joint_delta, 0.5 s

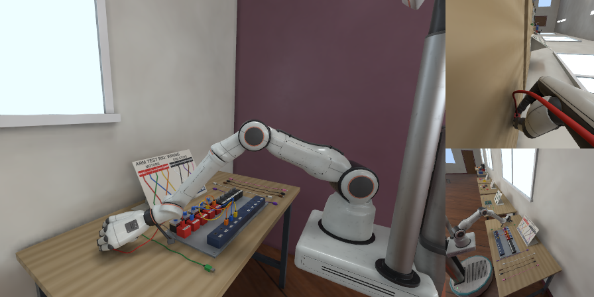R joints -25 60 80 -28 -37 -28, 825 412 14, 82 7 -56, 0 99 12, 0, tips 18 54 176, 22 82 179, 9 62 94, -14 58 84, -30 58 76. Torso joints 520. Base. Camera 72 791 533, 52 -83 -19, -85 -53 2

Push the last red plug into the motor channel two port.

R522395596417480582501t505522492i505472489m500501495r499502496l500502497 B500500500
